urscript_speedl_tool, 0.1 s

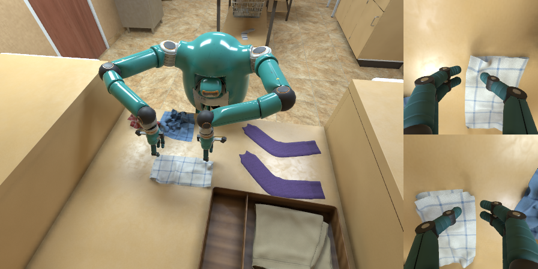R -246 816 595, 0 100 0, 12 0 99, 33, tips 0 -26 146, 12 25 147, -12 25 147. L -11 816 560, 1 100 -1, -16 0 -99, 34, tips 0 26 146, 12 -25 146, -12 -25 146. Base. Camera 878, -4 77 64, 100 5 0

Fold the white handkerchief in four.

speedl(in_tool([-0.022, 0.006, 0.090, 0.00, 0.00, -0.03]), a=5) # right
rq_move(201) # right
set_thumb([0.000, 0.000, 0.000]) # right
set_index([0.000, 0.000, 0.000]) # right
set_middle([0.000, 0.000, 0.000]) # right
speedl(in_tool([-0.015, 0.003, 0.090, 0.01, 0.01, 0.14]), a=5) # left
rq_move(200) # left
set_thumb([0.000, -0.012, -0.006]) # left
set_index([0.000, 0.000, 0.000]) # left
set_middle([0.000, 0.012, -0.005]) # left
set_base([0.000, 0.000, 0.00])
